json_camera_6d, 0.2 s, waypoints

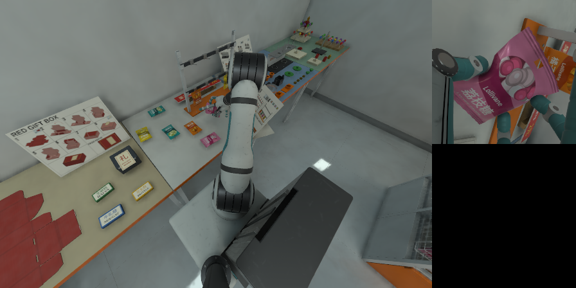R -15 -248 1009, -54 11 83, 2 -99 15, 68, tips 0 -42 147, 106 -34 135, 24 34 147, -25 34 147, -106 -35 135. Base. Camera 799, 0 -57 -82
{"arm": {"position": [-0.015, -0.248, 1.009], "rotation": [-0.841, -0.102, -0.532, 0.024, -0.988, 0.151], "gripper": 0.068, "thumb": [0.000, -0.042, 0.147], "index": [0.106, -0.034, 0.135], "middle": [0.024, 0.034, 0.147], "ring": [-0.025, 0.034, 0.147], "little": [-0.106, -0.035, 0.135]}, "base": [0.000, 0.000, 0.000]}

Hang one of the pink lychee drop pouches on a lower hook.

{"arm": {"position": [0.028, -0.319, 1.043], "rotation": [-0.614, -0.560, -0.556, 0.551, -0.809, 0.207], "gripper": 0.066, "thumb": [0.000, -0.041, 0.146], "index": [0.108, -0.035, 0.133], "middle": [0.024, 0.033, 0.147], "ring": [-0.025, 0.033, 0.147], "little": [-0.108, -0.036, 0.133]}, "base": [0.000, 0.001, -0.001]}
